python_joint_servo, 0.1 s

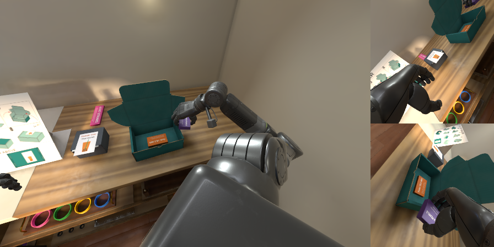R joints -34 47 53 136 73 -78 -30, 283 -420 923, 15 -23 -96, 82 57 -1, 49, tips 15 14 124, 21 78 125, 4 79 126, -12 74 122, -28 90 109. L joints 89 52 -89 100 103 -45 -24, 503 134 953, 7 -12 -99, -43 89 -14, 52, tips 15 -13 124, 21 -80 126, 4 -80 125, -12 -80 122, -27 -83 109. Torso joints 281. Base. Head -56 46. Camera 60 -68 1371, 36 -58 -73, -82 -56 4
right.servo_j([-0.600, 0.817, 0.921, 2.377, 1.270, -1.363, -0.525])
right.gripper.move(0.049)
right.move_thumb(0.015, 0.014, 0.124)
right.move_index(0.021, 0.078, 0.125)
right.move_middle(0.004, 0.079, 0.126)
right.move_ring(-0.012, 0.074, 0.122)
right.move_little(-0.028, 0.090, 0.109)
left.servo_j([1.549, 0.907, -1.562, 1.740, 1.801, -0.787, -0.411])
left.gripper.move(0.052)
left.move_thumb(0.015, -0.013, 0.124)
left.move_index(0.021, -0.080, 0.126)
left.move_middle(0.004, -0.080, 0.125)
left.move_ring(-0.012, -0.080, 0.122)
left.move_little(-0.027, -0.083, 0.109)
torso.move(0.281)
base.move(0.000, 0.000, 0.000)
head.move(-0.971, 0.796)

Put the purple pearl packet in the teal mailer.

right.servo_j([-0.490, 0.966, 0.701, 2.370, 1.253, -1.278, -0.459])
right.gripper.move(0.035)
right.move_thumb(0.015, 0.031, 0.122)
right.move_index(0.021, 0.069, 0.124)
right.move_middle(0.005, 0.072, 0.124)
right.move_ring(-0.012, 0.072, 0.122)
left.servo_j([1.548, 0.907, -1.561, 1.739, 1.802, -0.787, -0.412])
left.gripper.move(0.053)
left.move_middle(0.004, -0.081, 0.126)
left.move_ring(-0.012, -0.081, 0.122)
left.move_little(-0.027, -0.083, 0.110)
head.move(-0.970, 0.796)
